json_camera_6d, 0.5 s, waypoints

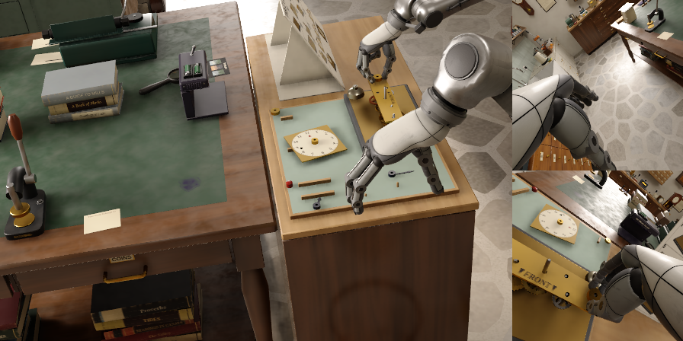R 328 -257 2052, 14 79 60, -99 13 7, 17, tips 16 33 134, 26 66 136, 6 66 135, -11 46 60. L 210 29 1143, 13 79 60, 99 -16 0, 104, tips 9 10 133, 25 -112 135, 6 -113 135, -11 -113 131. Base. Camera 1172, -13 -79 -60
{"right": {"position": [0.328, -0.257, 2.052], "rotation": [0.023, 0.599, -0.801, -0.990, 0.126, 0.065], "gripper": 0.017, "thumb": [0.016, 0.033, 0.134], "index": [0.026, 0.066, 0.136], "middle": [0.006, 0.066, 0.135], "ring": [-0.011, 0.046, 0.060]}, "left": {"position": [0.210, 0.029, 1.143], "rotation": [-0.095, -0.594, 0.799, 0.987, -0.161, -0.003], "gripper": 0.104, "thumb": [0.009, 0.010, 0.133], "index": [0.025, -0.112, 0.135], "middle": [0.006, -0.113, 0.135], "ring": [-0.011, -0.113, 0.131]}, "base": [0.000, 0.000, 0.000]}

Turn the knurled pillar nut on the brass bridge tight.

{"right": {"position": [0.328, -0.257, 2.052], "rotation": [-0.804, 0.440, -0.400, -0.581, -0.434, 0.689], "gripper": 0.002, "thumb": [0.017, 0.044, 0.131], "index": [0.024, 0.059, 0.133], "middle": [0.006, 0.061, 0.133], "ring": [-0.011, 0.046, 0.061]}, "left": {"position": [0.210, 0.029, 1.143], "rotation": [-0.095, -0.594, 0.799, 0.987, -0.160, -0.001], "gripper": 0.104, "thumb": [0.009, 0.010, 0.133], "index": [0.025, -0.112, 0.135], "middle": [0.006, -0.113, 0.135], "ring": [-0.011, -0.113, 0.131]}, "base": [0.000, 0.000, 0.000]}
